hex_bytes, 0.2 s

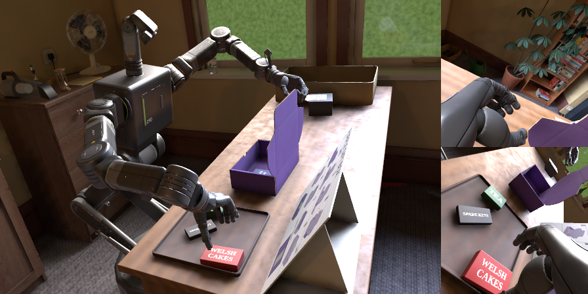R -77 569 708, 16 99 -6, 36 0 93, 82, tips 15 -2 125, 21 95 125, 4 96 125, -13 95 122, -27 94 107. L 238 448 1323, -1 41 -91, -100 -2 1, 32, tips 15 -23 124, 21 -70 126, 4 -70 125, -12 -70 121, -27 -72 109. Base. Camera 1446, -5 43 90, 99 12 0

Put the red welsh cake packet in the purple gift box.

8317C890F80080080038A7FF8538028007C88068017D18008007D780080B7DB80A800800800800800800AA0800800800800800800800800800800800800800800800800800800
